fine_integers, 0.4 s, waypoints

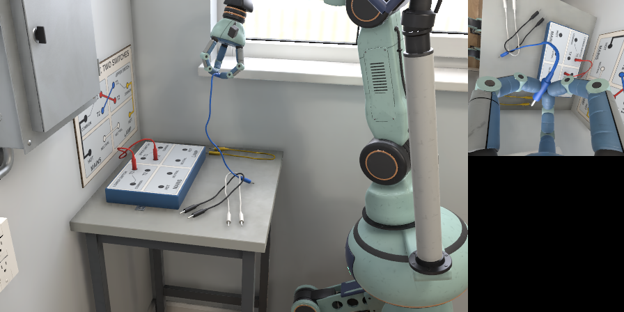R 422 -69 1106, 23 33 -92, 95 -29 13, 7, tips 0 -16 132, 8 7 130, -5 7 131. Base. Camera 167 1156 1465, 15 -89 -43, -99 -17 1
42246,-6876,110581,-23547,-17908,-5830,677,0,-1581,13175,763,683,13018,-483,652,13107,0,0,0

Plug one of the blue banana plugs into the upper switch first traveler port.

39980,-8306,113476,-23547,-17911,-5829,0,0,-865,12841,75,182,12408,222,-239,12386,3,0,0
